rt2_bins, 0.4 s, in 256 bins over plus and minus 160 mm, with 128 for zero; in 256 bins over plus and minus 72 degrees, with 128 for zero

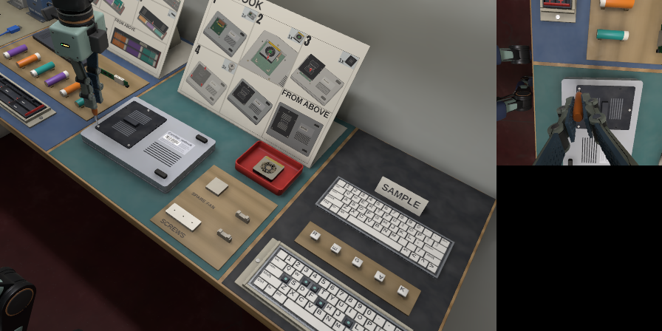R 459 82 117, -1 -1 -100, 95 32 -2, 11. Base. Camera 21 -596 739, 59 35 -73, 59 -80 9

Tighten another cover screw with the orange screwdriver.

0 129 130 127 129 128 218 244 128 128 128
